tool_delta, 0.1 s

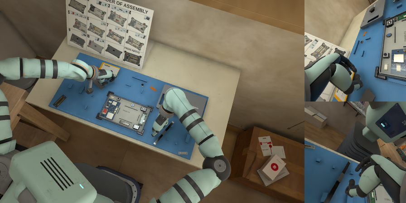R 67 954 240, 9 100 -1, -71 5 -70, 15, tips 14 20 90, 14 59 92, 5 36 62. L -175 948 466, 0 100 -1, -86 0 -51, 2, tips 15 -29 91, 15 -50 92, 6 -36 63. Base. Camera 996, 3 93 36, 100 -3 0

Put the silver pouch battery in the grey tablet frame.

R500500500500500500501t500500500i500500500m500500500 L463491499501499459501t500500500i500500500m500500500 B500500500
